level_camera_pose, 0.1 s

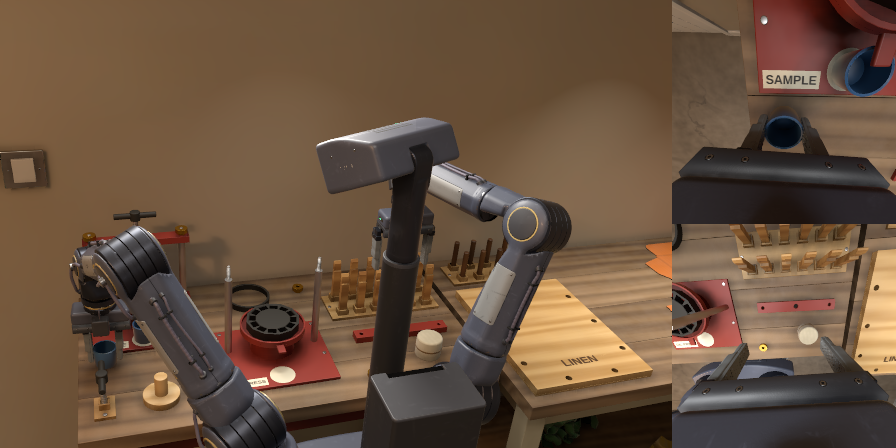R 195 768 1326, 0 100 0, 95 0 32, 103. L -413 954 1184, 1 100 0, 97 -1 24, 46. Base. Camera 988, 3 46 89, 100 -7 0
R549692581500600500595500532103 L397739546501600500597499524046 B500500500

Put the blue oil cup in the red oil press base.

R556700578500600500593500538082 L406733545500600500597499524040
